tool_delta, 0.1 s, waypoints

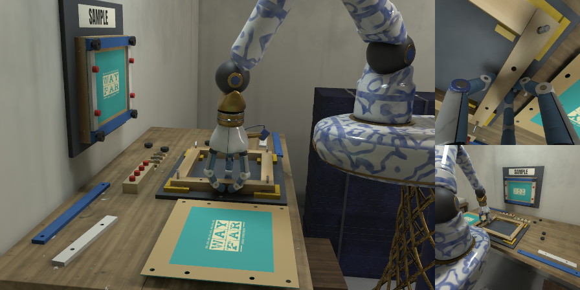R 32 352 925, -1 100 7, -10 6 -99, 24, tips 0 -30 147, 11 10 144, -11 10 143. Base. Camera 384, 1 27 96, 100 -3 0

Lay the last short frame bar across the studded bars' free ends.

R500500502500498500485t500510497i498495499m501496499 B501500501
